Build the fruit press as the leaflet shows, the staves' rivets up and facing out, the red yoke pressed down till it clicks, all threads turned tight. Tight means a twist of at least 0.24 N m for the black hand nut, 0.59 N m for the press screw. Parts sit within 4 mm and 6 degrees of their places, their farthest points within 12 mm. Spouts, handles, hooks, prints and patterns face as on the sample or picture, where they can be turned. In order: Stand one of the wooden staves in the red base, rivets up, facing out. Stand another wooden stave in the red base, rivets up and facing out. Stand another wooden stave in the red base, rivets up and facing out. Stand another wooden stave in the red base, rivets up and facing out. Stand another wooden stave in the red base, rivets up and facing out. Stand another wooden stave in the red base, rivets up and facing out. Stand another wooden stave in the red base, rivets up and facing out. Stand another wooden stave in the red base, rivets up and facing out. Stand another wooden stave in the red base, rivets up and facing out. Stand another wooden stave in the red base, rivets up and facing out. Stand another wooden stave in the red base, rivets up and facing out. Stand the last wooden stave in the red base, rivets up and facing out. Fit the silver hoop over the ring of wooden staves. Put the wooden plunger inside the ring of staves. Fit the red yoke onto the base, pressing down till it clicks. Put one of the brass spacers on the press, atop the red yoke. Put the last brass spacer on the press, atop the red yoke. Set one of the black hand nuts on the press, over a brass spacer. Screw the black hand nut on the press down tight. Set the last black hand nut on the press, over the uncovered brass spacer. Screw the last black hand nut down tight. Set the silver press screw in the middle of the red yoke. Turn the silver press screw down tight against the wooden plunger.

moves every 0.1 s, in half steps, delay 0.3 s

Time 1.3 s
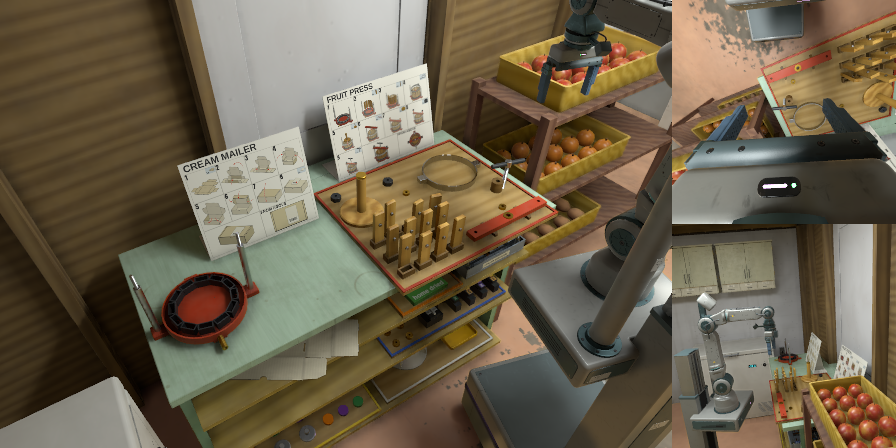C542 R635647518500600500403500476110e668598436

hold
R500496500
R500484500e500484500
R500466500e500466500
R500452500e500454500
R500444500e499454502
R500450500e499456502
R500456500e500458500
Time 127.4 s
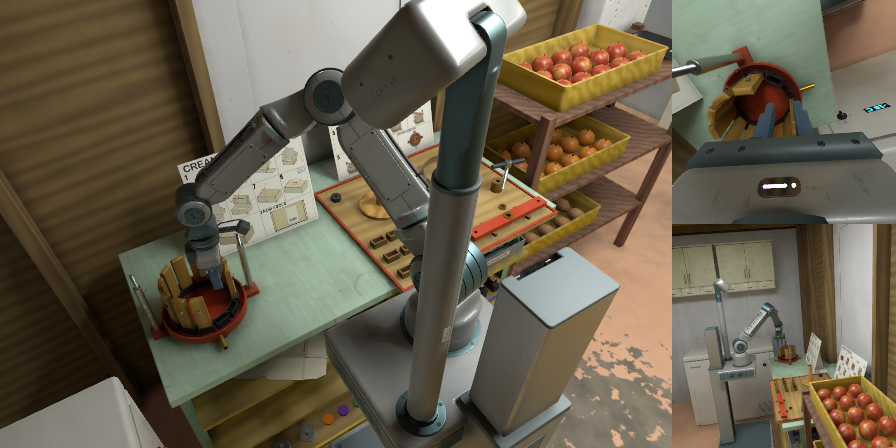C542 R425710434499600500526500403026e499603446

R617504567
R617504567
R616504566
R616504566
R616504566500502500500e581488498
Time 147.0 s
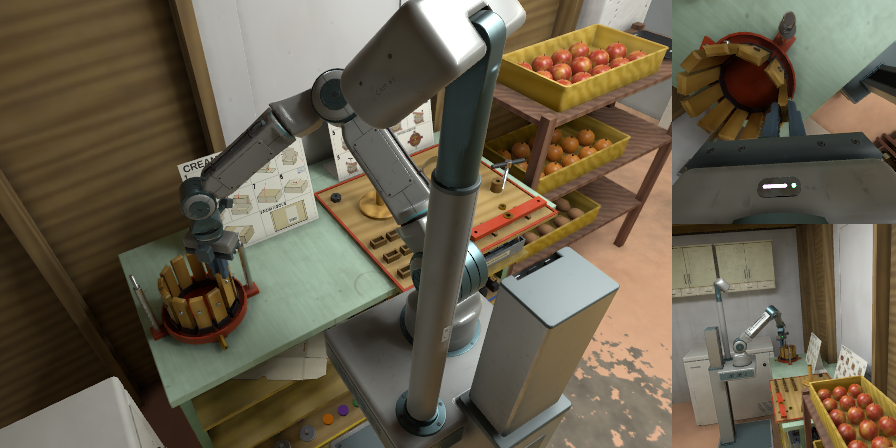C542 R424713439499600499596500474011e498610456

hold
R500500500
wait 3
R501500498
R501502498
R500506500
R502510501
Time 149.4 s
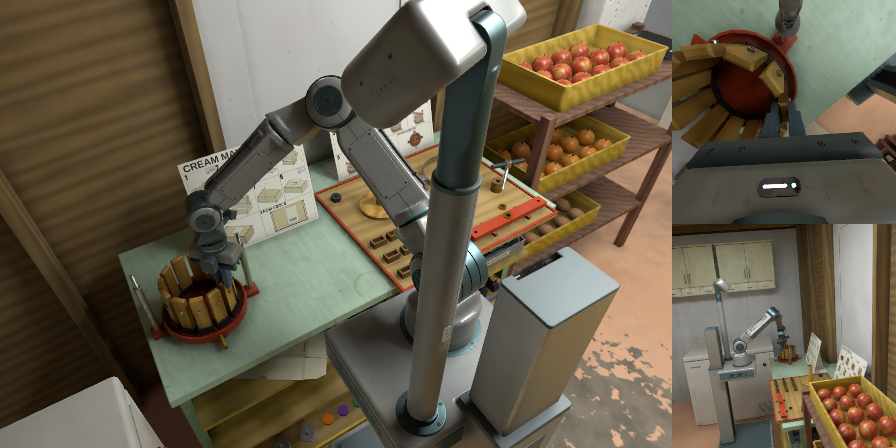C542 R424720439499600499596500474026e496613457

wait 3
R500490500
R502480501
R515464506500508500500
R532456511500520500500
R561462525500538500500
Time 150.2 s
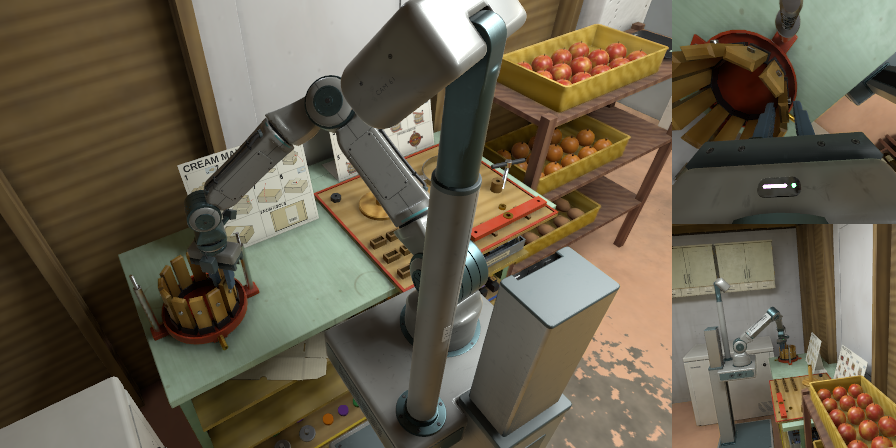C542 R424720439500600499596500474026e496613456

R588480538500554500516
R607500550500566500500e577450490
R616510554500574500500
R619514559499576497500
R616514560499576497500
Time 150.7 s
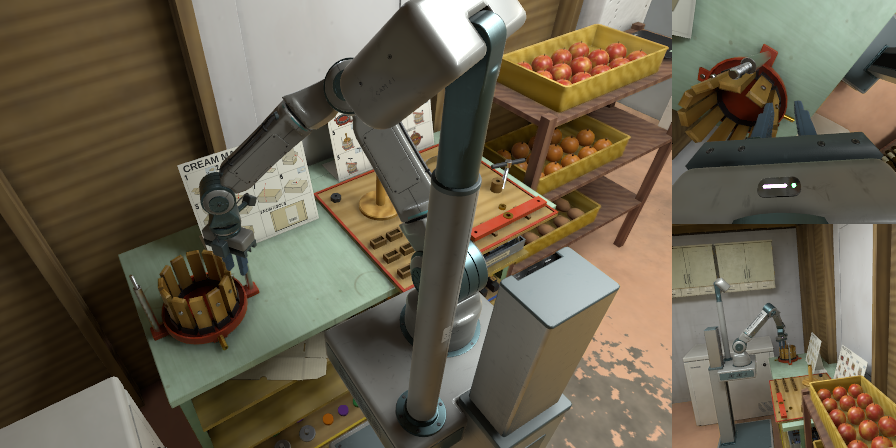C542 R438712445499600500584501446042e512600453

R613516563499576497500
R609516566500578500500
R608516570500578500500
R605514571501576498500
R602514574501576498500
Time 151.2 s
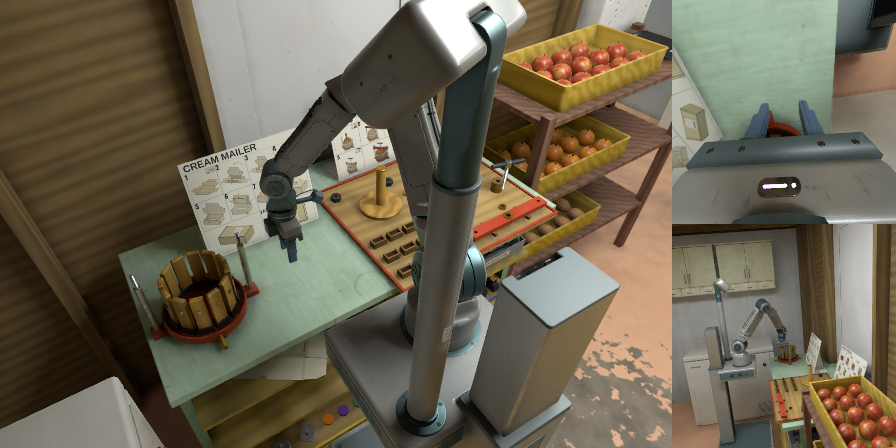C542 R468715461499600499530500405042e528591449

R599514575501576498500
R598516577500576500500e539506516
R596516582500576500500e539510522
R594514583501576498500e533514524
R590514586501576498500
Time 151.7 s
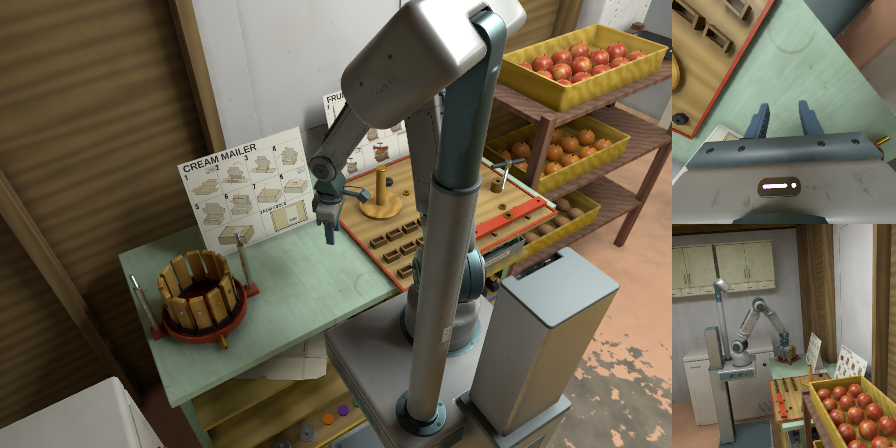C542 R495719480500600500462500408042e538590449

R588514587501576498500
R586516591500576500500
R583516594500576500500
R582514596501576498500
R579514599503576499500
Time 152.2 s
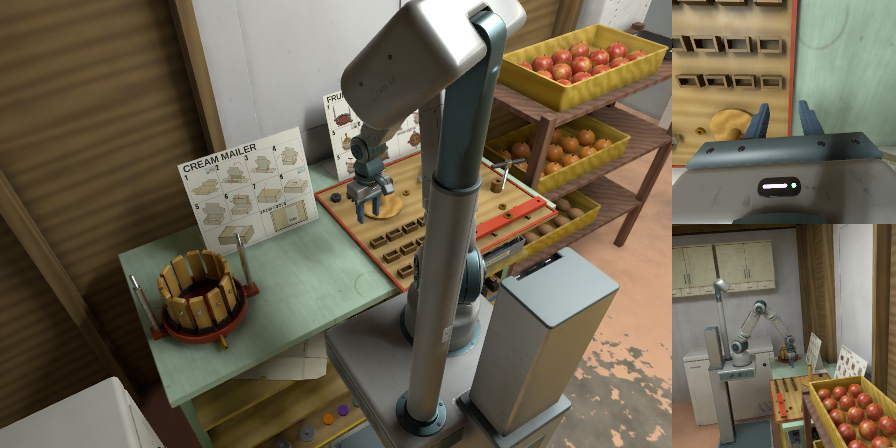C542 R519723502500600500411500454042e546595457

R576514600503576499500
R575516604500576500500
R572520605500576500500
R569526608502576501500e514572555
R566532609503576499500e513584559
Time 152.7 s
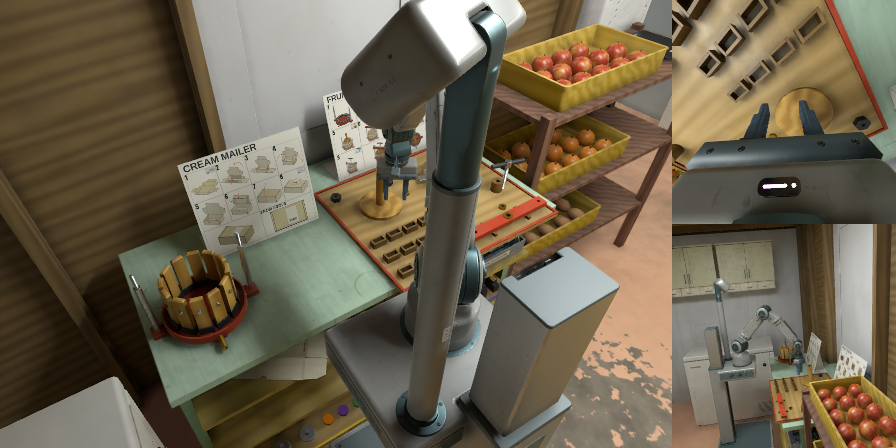C542 R540727528500600500402500521042e551606469

R563538610501574498500
R559544610501572498500
R549540598502562501500
R539534579502550501500
R525520549503532499500
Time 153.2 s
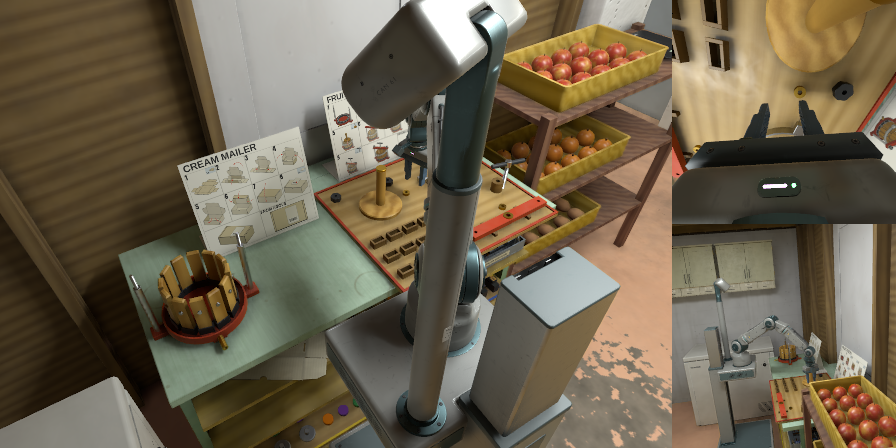C542 R558735556500600499438501578042e553630484

R509512525503516499500
hold
hold
hold
R500500500
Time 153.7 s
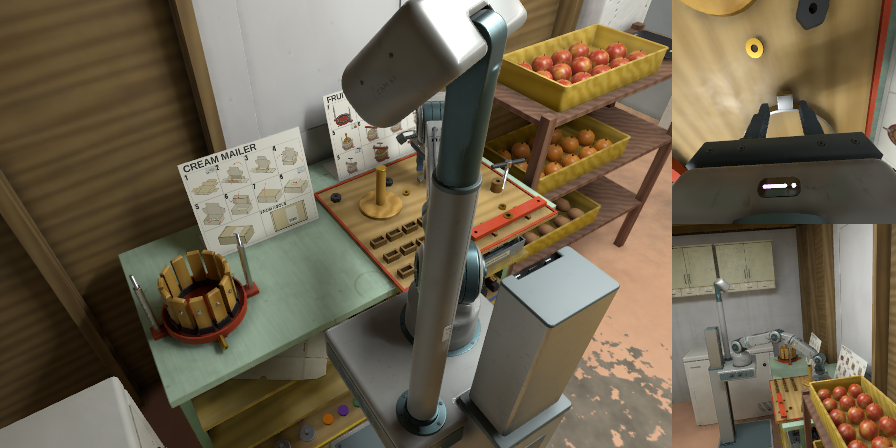C542 R565741570500600500466500594042e555646490

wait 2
R496506498
R494514498
R496528498498500499500
R502538501
R506534502
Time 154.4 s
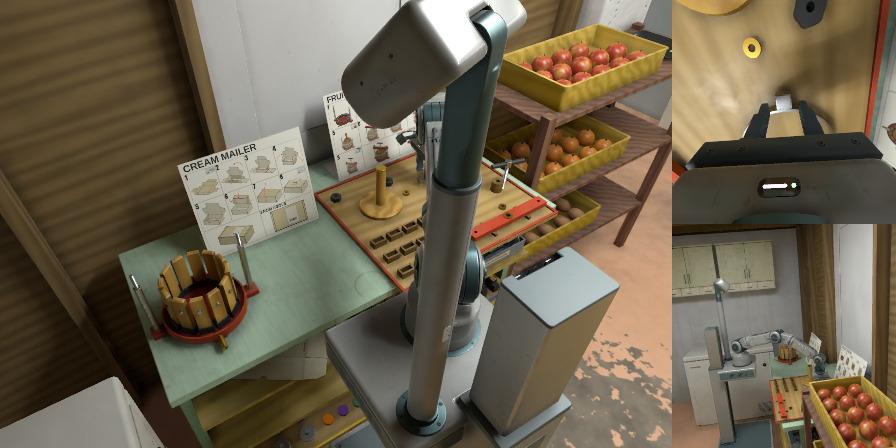C542 R565742570500600501466499594042e554646490

R506520502
R504508502
hold
hold
hold
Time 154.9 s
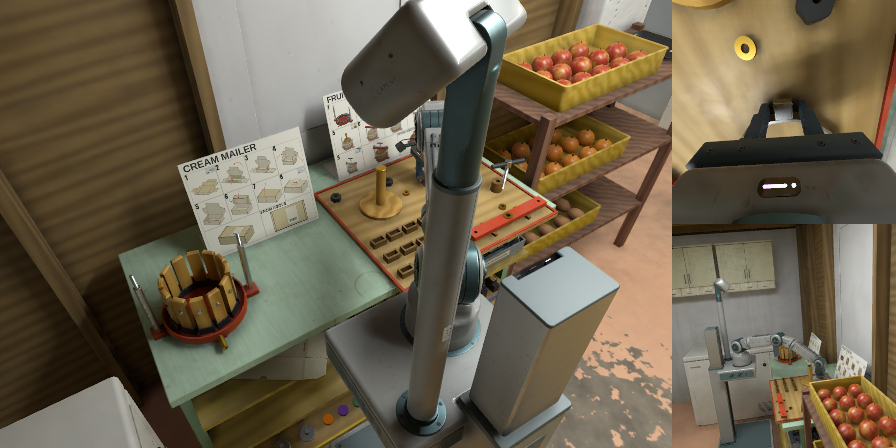C542 R565750570501600500466501594042e555652491

R500500500500500500460
R500500500500500500460
R500500500500500500467
hold
hold
R492500503501500503500
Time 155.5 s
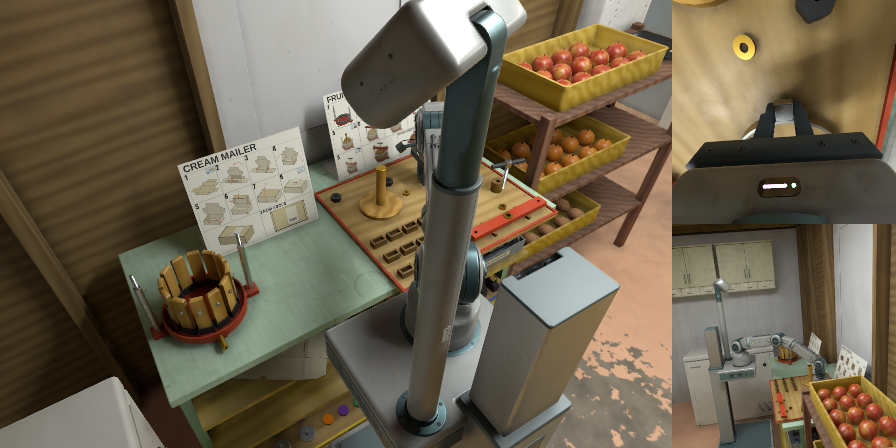C542 R565750570501600500466500594024e555652491

hold
R493500501
hold
hold
hold
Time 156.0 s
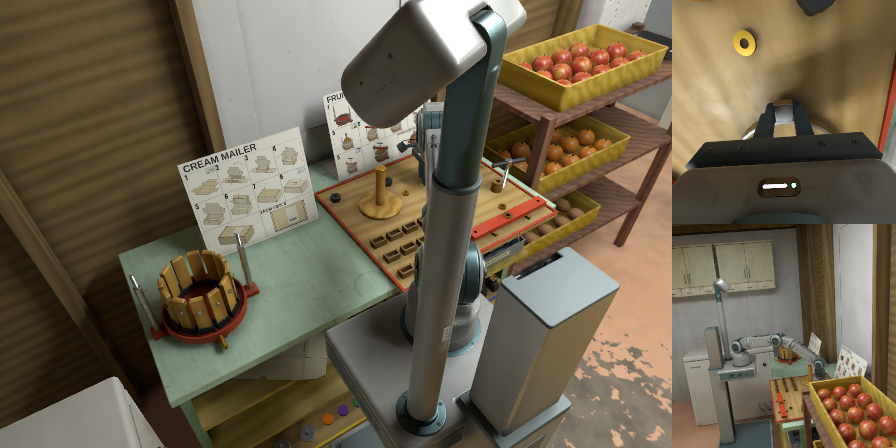C542 R566750570500600500467501594025e555653491

R496492500
R498484499
R500468500
R504452502
R505452504
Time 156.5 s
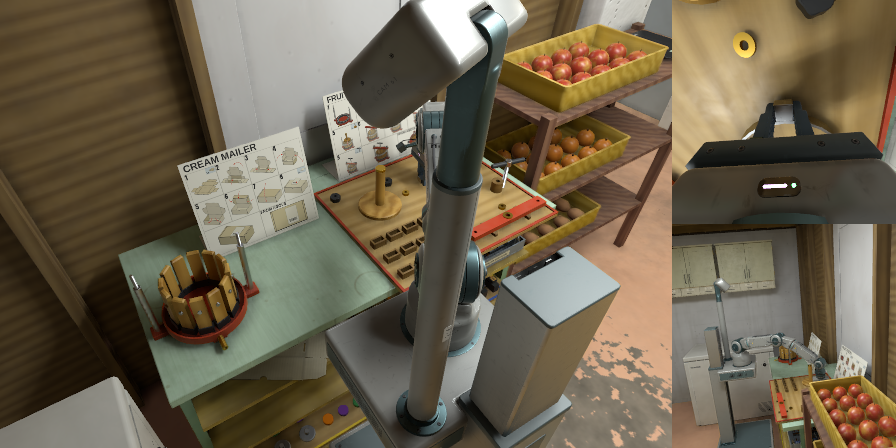C542 R565749570499600499466500594025e555652491

R503460503
hold
hold
hold
R502492501504500491500
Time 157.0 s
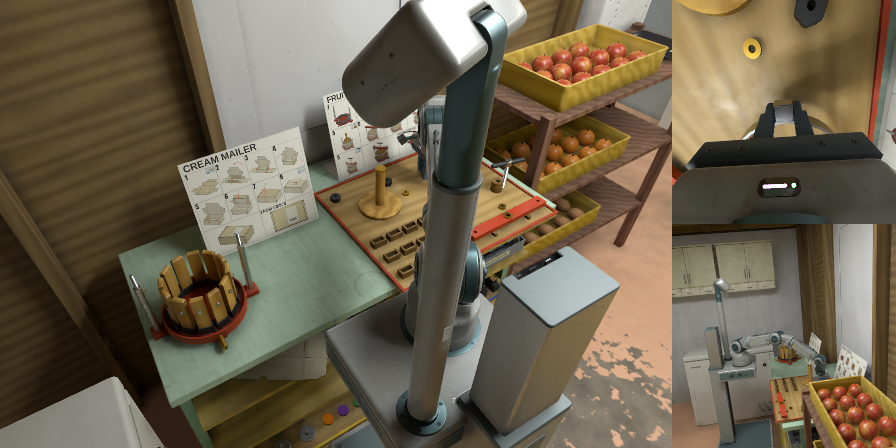C542 R564742570497600499466500594025e556648490

R502490501505500489500
R500490500505500489500
hold
R502492501504500491500
hold
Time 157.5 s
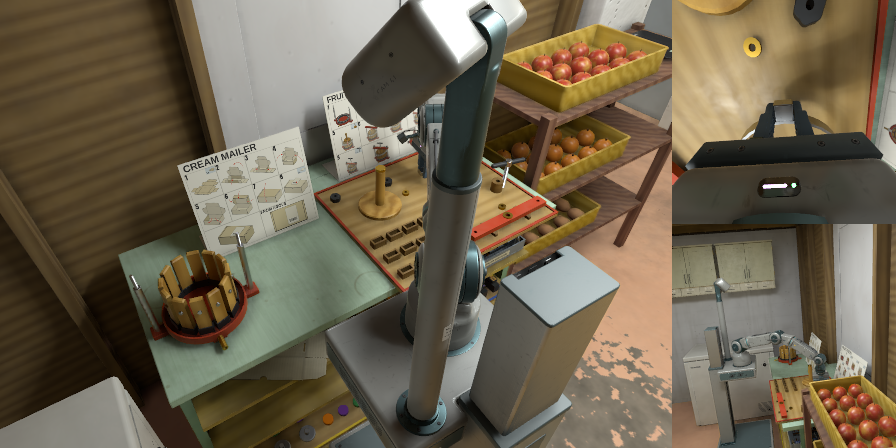C542 R565742570499600499466500594025e555647490

hold
hold
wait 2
R504490502502500490500
hold
hold
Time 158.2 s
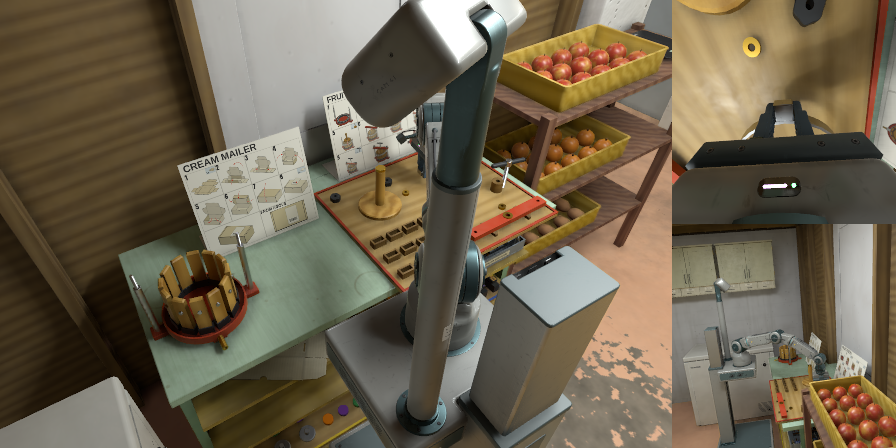C542 R565742570499600500466500594025e555647490

hold
hold
R498486495503498493500
R490478487503496493500
R473456472503490493500
R456436454503484493500
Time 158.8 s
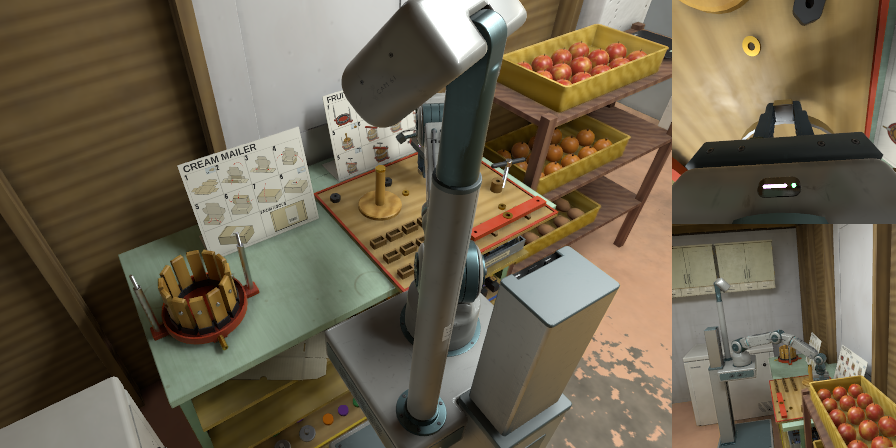C542 R565741570500600499466501594025e554646490

R440414439503480493500
R432406429503478493500
R429402426503476493500
R426404422501474492500e477398435
R424412422501472492500e478410431
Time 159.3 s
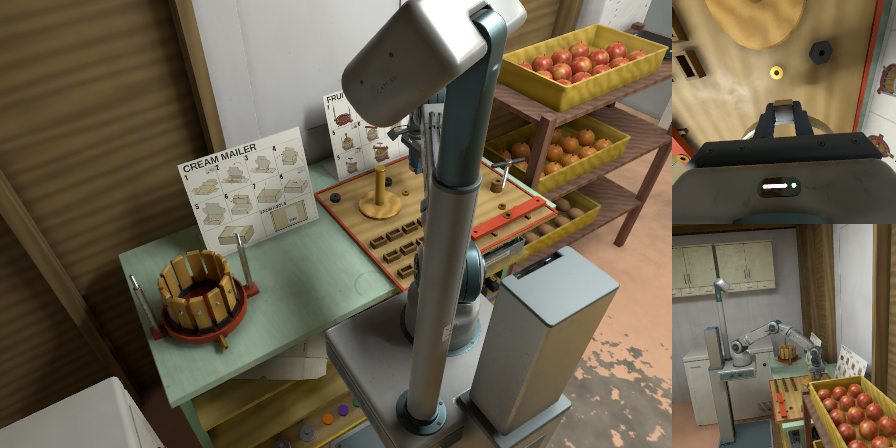C542 R553726558500600500453500588025e548623481

R421424418502472494500e470420430
R413444411502470496500e461430430
R406460406504468495500e460438434
R405472403504468495500e461446437
R404476403504468495500e461454437
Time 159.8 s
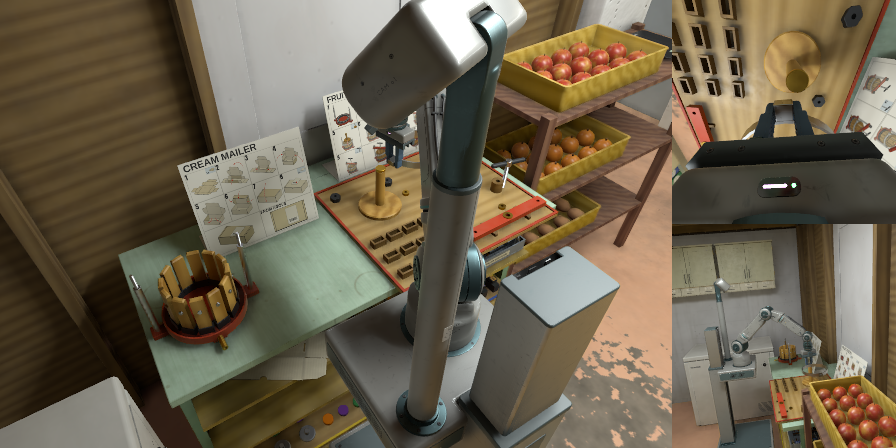C542 R532708537501600499432501574025e542601464

R405478403504468495500e463460437
R405478403504468495500e465464438
R405476403504468495500e466468441
R405478403504466495500e468472442
R403478404505466498500e469476444
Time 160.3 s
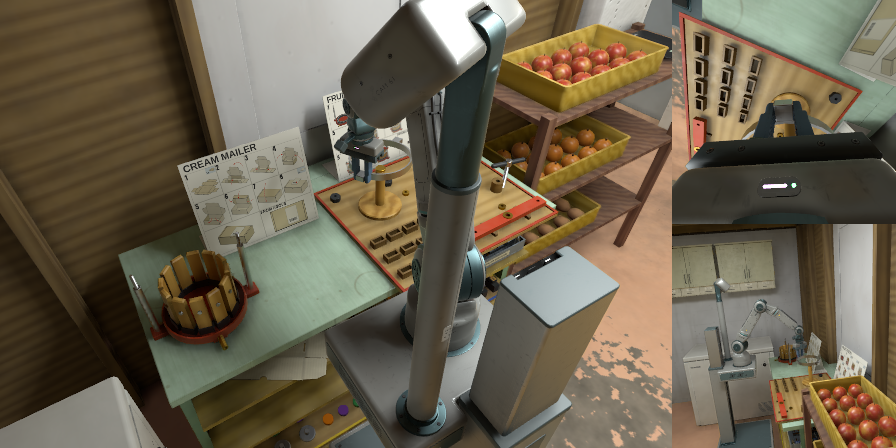C542 R507703512502600499414502551025e534590449

R403478404505468498500e472478446
R405476405505468498500e473480450
R405476403505468498500e472484452
R405478405507468499500e472488456
R405478405507468499500e473492461
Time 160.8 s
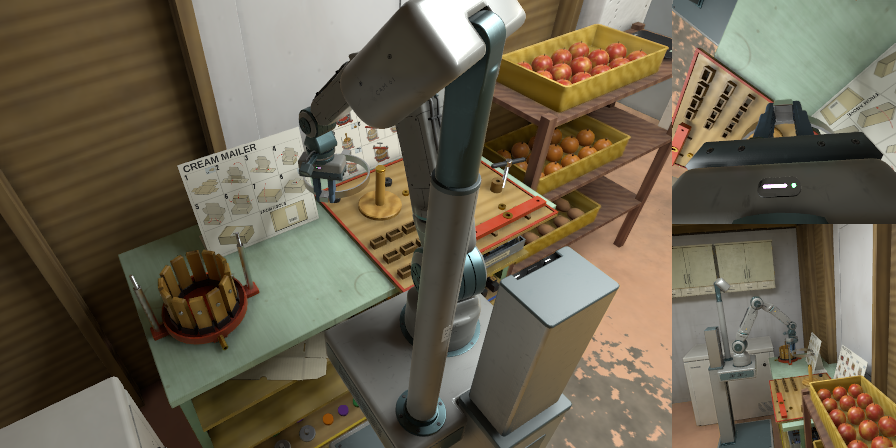C542 R481699486502600498403503523025e527585437

R405478405506466500500e471494465
R405478405504466500500e467496469
R404482407506468500500e463500474
R402486406506468500500e458504476
R403488404506468500500e454510479
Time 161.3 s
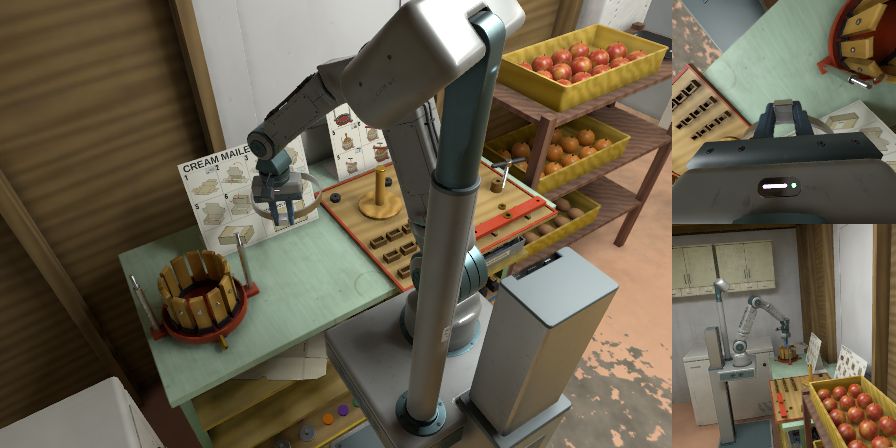C542 R459696463503600498400503495025e521584431

R403492404506468502500e452514480
R406498408506468502500e447518481
R409506411506468502500e443522481
R422530425506474502500e441528485
R440556441507480505500e444534490
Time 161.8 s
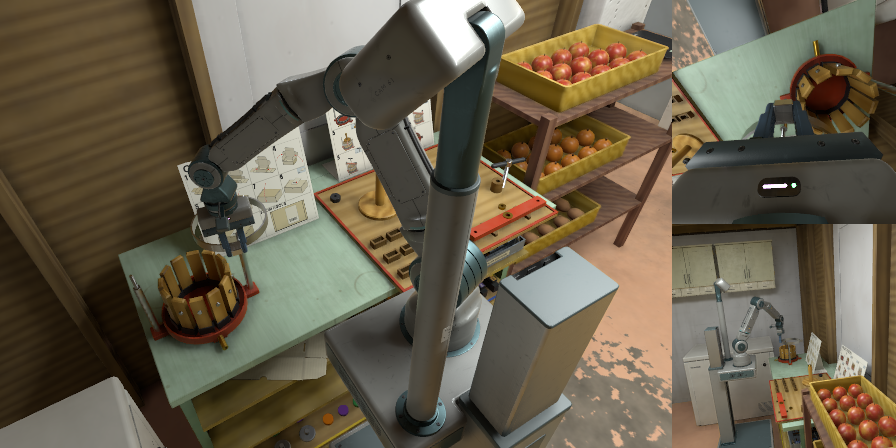C542 R431695436504600498407503464025e504590428

R464574466505490504500e454532496
R482574486505496504500e466526499
R497550501e483512495
R501522503e499498493
R500500504e508488490
